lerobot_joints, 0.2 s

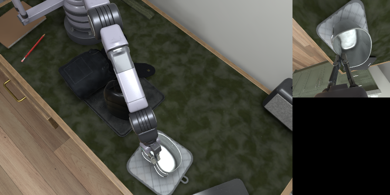R joints 17 76 37 7 49 -20, 662 -185 125, 32 0 -95, 2 100 1, 2. Camera 785 -358 945, -33 31 -89, 64 77 3
{"j1.pos": 17.3, "j2.pos": 76.4, "j3.pos": 36.8, "j4.pos": 7.4, "j5.pos": 49.1, "j6.pos": -20.0, "grip.pos": 2}

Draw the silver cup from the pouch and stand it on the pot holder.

{"j1.pos": 18.1, "j2.pos": 78.4, "j3.pos": 35.1, "j4.pos": 8.0, "j5.pos": 48.3, "j6.pos": -20.6, "grip.pos": 0}
